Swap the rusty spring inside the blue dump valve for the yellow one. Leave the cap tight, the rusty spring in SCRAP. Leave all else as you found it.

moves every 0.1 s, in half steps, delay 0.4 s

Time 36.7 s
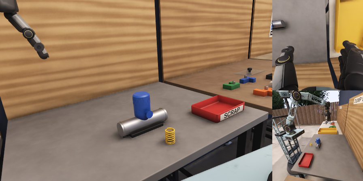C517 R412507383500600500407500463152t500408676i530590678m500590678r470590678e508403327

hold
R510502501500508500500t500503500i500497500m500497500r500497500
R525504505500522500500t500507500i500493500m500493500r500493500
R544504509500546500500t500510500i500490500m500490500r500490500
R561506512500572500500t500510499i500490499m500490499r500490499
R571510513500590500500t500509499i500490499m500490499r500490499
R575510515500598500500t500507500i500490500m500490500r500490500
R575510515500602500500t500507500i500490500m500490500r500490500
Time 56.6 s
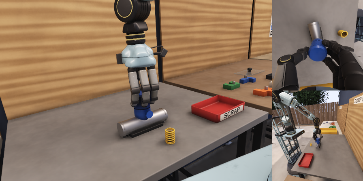C517 R501551401500600500527500404049t500463675i530521678m500536678r470519677e573409346

hold
Rt500526492i500486496m500483496r500493498e507504500
Rt500511497i500494498m500493498r500497499e515510504
Rt500499500i500500499m500500501r500500499e519514507
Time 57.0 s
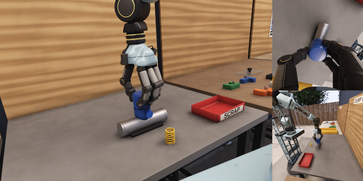C517 R501551400500600500576500435049t500463675i530521678m500536678r470519677e581414351

R500500500500502500500i500501500m500501500r500501500e517512508
Re511508505
R503500501500504500500t500499500i500501500m500501500r500501500
R503500501500514500500t500498500i500502500m500502500r500502500
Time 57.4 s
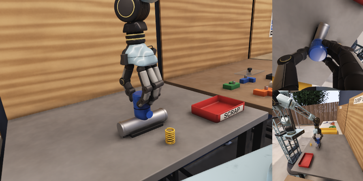C517 R501551400500600500576500435050t500463675i530522678m500537678r470519677e582415351

R502500499500530500500t500494500i500508500m500506500r500509500e475476483
R502500499501560502500t500490500i500515500m500509500r500519501
R499498498500586500500t500490500i500516500m500507500r500524500
R499498498500598500500t500495500i500512500m500503500r500515501
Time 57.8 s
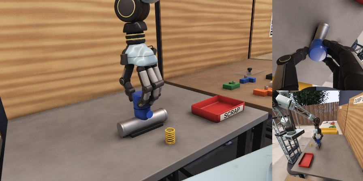C517 R501551400500600500575500434054t500461676i530524678m500538678r470521677e585417353

R498500501500602500500t500499500m500499500r500506500
R499500498500604500500t500502500m500498500
R500498500500604500500t500503500m500497500r500499500
R498498501501602502500t500504500m500497500
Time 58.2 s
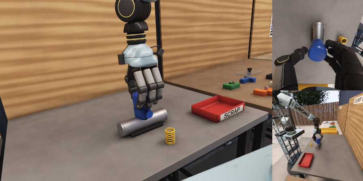C517 R502551400500600500543500410069t500453676i530536678m500546678r470537678e577411348

R500498500500600500500
R499500498500598500500
R498500501500598500500
R498500501500600500500
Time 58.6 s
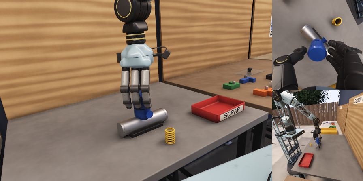C517 R501551400500600500469500405069t500452676i530542678m500545678r470543678e566405342

R501498502500600500500
R500500500500598500500
R500500500500598500500
R500500500500598500500
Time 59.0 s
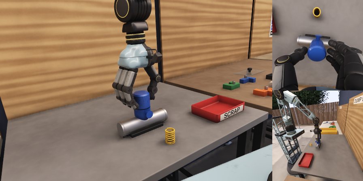C517 R501551400500600500418500442065t500455676i530542678m500543678r470543678e556401338

R500498500500598500500
R500498500500596500500
R501500502500594500500
R503500501500594500500e480496492
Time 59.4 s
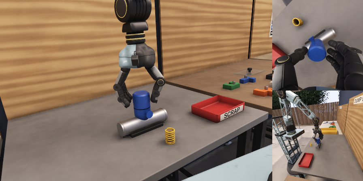C517 R501551401500600500402500520064t500455676i530542678m500543678r470543678e548399335

R500500500500594500500
R500500500500594500500
R500500500500594500500
R502500499500596500500
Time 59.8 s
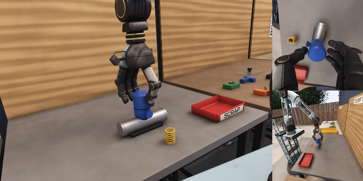C517 R501551401500600500439500579064t500455676i530542678m500543678r470543678e542398332

R502500499500596500500
R500500500502594499500
R500498500502594499500
R502498499500594500500
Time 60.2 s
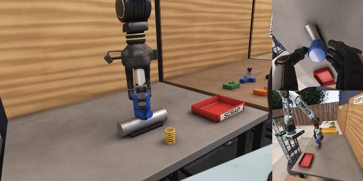C517 R501551401500600500503500600064t500455676i530542678m500543678r470543678e537397330

R502500499500594500500
R500500500500594500500
R499500498500596500500
R499500498500596500500e483500492
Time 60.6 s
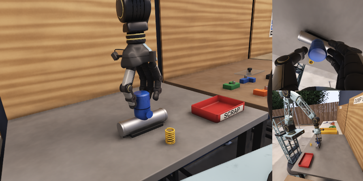C517 R502551401500600500560500580064t500455676i530542678m500543678r470543678e532397328

R500500500500594500500
R502500499500594500500
R499500498500594500500
R499500498500594500500
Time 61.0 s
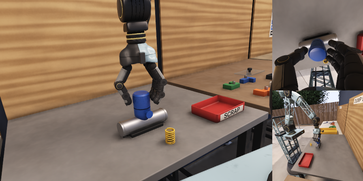C517 R502551401500600500599500514064t500455676i530542678m500543678r470543678e527397326

R500500500500586500500
R500500500500552500500
R500500500500518500500
hold
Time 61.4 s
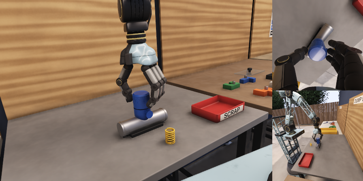C517 R502551401500600500585500447064t500455676i530542678m500543678r470543678e523397324

hold
Rt500502500i500498500m500498500r500498500
Rt500505500i500494500m500494500r500495500
Rt500509500i500491500m500491500r500491500
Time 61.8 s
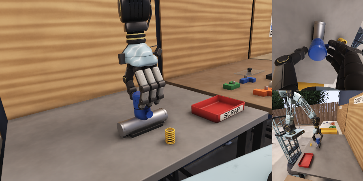C517 R502551401500600500557500418064t500455676i530542678m500543678r470543678e519397323

Rt500511500i500489500m500489500r500489500
Rt500508500i500489500m500488500r500488500
R500500500500496500500t500498500i500488500m500500499r500489500
R502500499500486500500i500488500m500500499r500489500
R500502500500470500500i500488500r500489500
